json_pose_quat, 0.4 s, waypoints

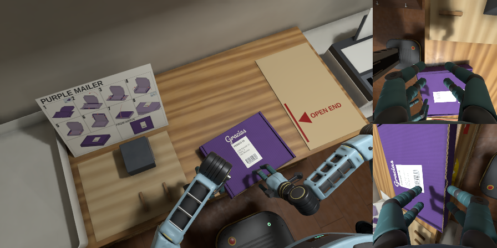R 366 1 76, 52 8 -85, -84 -14 -53, 47, tips 18 -32 131, 19 31 131, -19 32 131, -19 -31 131. L 415 210 171, 0 0 -100, 100 7 0, 35, tips 19 26 131, 19 -25 131, -19 -25 131, -19 26 131. Base. Camera 316 328 1030, 35 -14 -93, -37 -93 0
{"right": {"position": [0.366, 0.001, 0.076], "rotation": [0.207, -0.734, 0.621, -0.181], "gripper": 0.047, "thumb": [0.018, -0.032, 0.131], "index": [0.019, 0.031, 0.131], "middle": [-0.019, 0.032, 0.131], "ring": [-0.019, -0.031, 0.131]}, "left": {"position": [0.415, 0.210, 0.171], "rotation": [0.001, 0.683, 0.731, 0.000], "gripper": 0.035, "thumb": [0.019, 0.026, 0.131], "index": [0.019, -0.025, 0.131], "middle": [-0.019, -0.025, 0.131], "ring": [-0.019, 0.026, 0.131]}, "base": [0.000, 0.000, 0.000]}

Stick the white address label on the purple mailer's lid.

{"right": {"position": [0.381, 0.014, 0.050], "rotation": [0.203, -0.736, 0.622, -0.174], "gripper": 0.046}, "left": {"position": [0.415, 0.209, 0.171], "rotation": [0.001, 0.682, 0.732, 0.000], "index": [0.019, -0.026, 0.131], "middle": [-0.019, -0.026, 0.131]}}
